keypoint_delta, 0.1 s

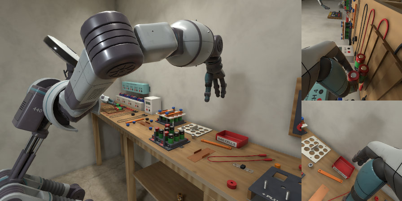R 303 152 787, 0 100 0, 70 0 72, 119, tips 21 -14 152, 30 130 154, 6 130 155. L -411 399 1744, 70 58 42, -61 18 77, 10, tips 22 -39 153, 23 -85 155, 9 -54 84. Base. Camera 464, -1 20 98, 100 3 0

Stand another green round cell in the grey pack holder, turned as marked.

R500500499 L534465460495514486486515504t502481494i503519495m500500497 B500500500
